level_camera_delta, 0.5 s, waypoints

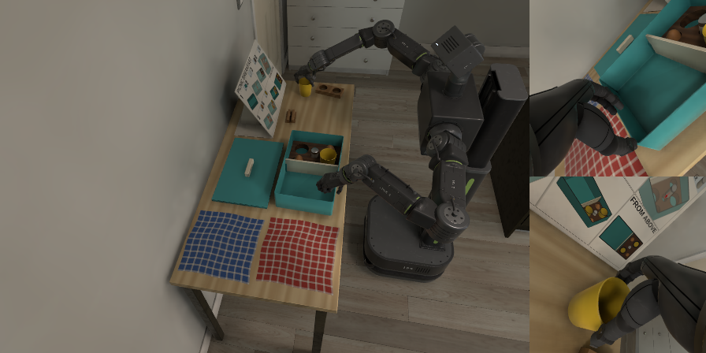R 118 1156 1555, 11 98 18, -86 0 50, 72, tips 13 -9 104, 20 71 105, 5 80 105, -8 34 55, -18 33 49. L 162 1083 805, 0 100 0, 94 0 -34, 44, tips 13 -11 105, 20 -68 105, 6 -68 105, -9 -34 55, -18 -33 49. Base. Camera 1229, -6 77 63, 100 7 0

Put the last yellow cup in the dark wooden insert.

R497456470500500500477t500519503i499491499m500492500r500500497l501500499 L500500499500500500501t500500500i500500500l500500499 B500500500
